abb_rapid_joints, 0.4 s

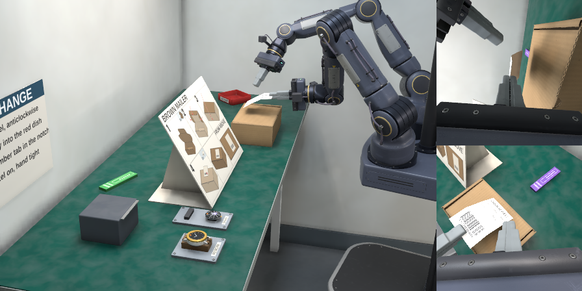R joints -22 43 -7 72 23 47 115, 609 43 174, 26 60 -76, 92 -40 -1, 0. L joints -23 44 11 125 47 -86 57, 523 87 150, 96 25 -12, -12 -3 -99, 0. Torso joints 431. Base. Camera -223 1899 766, 44 -81 -39, -88 -48 0
T_ROB_R: MoveAbsJ [-21.9,43.4,-6.6,71.7,23.2,47.0,115.3], vmax, fine, tool0;
T_ROB_R: g_MoveTo 0.0;
T_ROB_L: MoveAbsJ [-23.0,44.2,11.1,125.4,46.7,-86.4,57.4], vmax, fine, tool0;
T_ROB_L: g_MoveTo 0.0;
Set_torso [431.1];
Set_base [0.0,0.0,0.0];

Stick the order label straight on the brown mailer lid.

T_ROB_R: MoveAbsJ [-22.5,44.4,-6.9,69.1,23.0,48.2,116.5], vmax, fine, tool0;
T_ROB_R: g_MoveTo 0.2;
T_ROB_L: MoveAbsJ [-23.1,44.2,11.1,125.4,46.8,-86.4,57.4], vmax, fine, tool0;
T_ROB_L: g_MoveTo 0.5;
Set_base [0.1,0.0,0.0];
